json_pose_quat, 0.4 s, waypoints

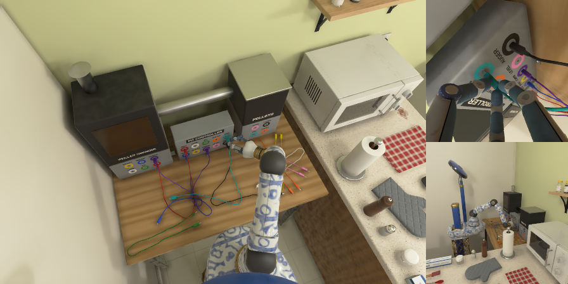R 629 -113 122, 75 59 -29, -66 71 -27, 10, tips 0 -17 146, 7 7 152, -10 6 149. Base. Camera 9 180 1335, 47 -15 -87, -32 -95 -1
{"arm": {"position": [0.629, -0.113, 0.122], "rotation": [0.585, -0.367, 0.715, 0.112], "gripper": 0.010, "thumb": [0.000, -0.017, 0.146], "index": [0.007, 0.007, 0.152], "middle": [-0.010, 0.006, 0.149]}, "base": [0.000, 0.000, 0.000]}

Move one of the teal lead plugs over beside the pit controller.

{"arm": {"position": [0.635, -0.117, 0.124], "rotation": [0.585, -0.366, 0.715, 0.111], "gripper": 0.000, "index": [-0.003, 0.000, 0.146], "middle": [-0.002, 0.005, 0.146]}}
